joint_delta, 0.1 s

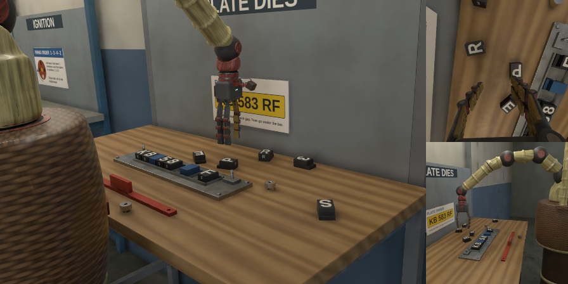R joints -33 52 34 44 1 51 -94, 655 417 87, -2 0 -100, -80 -61 2, 70. Torso joints 414. Base. Camera 131 -805 440, 34 90 -27, 93 -37 -6

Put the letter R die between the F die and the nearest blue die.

R537580439429493547430500 B500500500
